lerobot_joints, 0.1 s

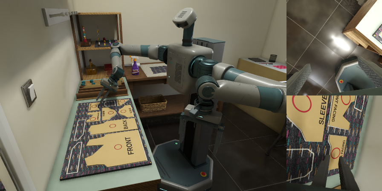R joints 92 52 -112 130 39 -78 10, 601 -280 66, 59 -12 -80, 78 -14 61, 24. L joints 88 99 -78 132 -83 97 -112, 334 512 173, 0 0 -100, 57 -82 0, 128. Torso joints 660. Base. Camera 760 949 679, -35 -83 -44, -92 39 -1
{"right_j1.pos": 92.3, "right_j2.pos": 52.2, "right_j3.pos": -112.4, "right_j4.pos": 130.3, "right_j5.pos": 39.0, "right_j6.pos": -77.8, "right_j7.pos": 10.3, "right_grip.pos": 19, "left_j1.pos": 88.1, "left_j2.pos": 99.1, "left_j3.pos": -77.5, "left_j4.pos": 131.9, "left_j5.pos": -82.8, "left_j6.pos": 97.4, "left_j7.pos": -111.8, "left_grip.pos": 100, "t1.pos": 660.3, "forward.pos": 0.0, "left.pos": 0.0, "turn_left.pos": 0.0}

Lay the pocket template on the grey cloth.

{"right_j1.pos": 96.9, "right_j2.pos": 57.4, "right_j3.pos": -114.4, "right_j4.pos": 130.8, "right_j5.pos": 47.5, "right_j6.pos": -73.7, "right_j7.pos": -4.3, "right_grip.pos": 19, "left_j1.pos": 88.1, "left_j2.pos": 99.1, "left_j3.pos": -77.5, "left_j4.pos": 132.0, "left_j5.pos": -82.8, "left_j6.pos": 97.5, "left_j7.pos": -111.8, "left_grip.pos": 100, "t1.pos": 660.4, "forward.pos": 0.0, "left.pos": 0.0, "turn_left.pos": 0.0}
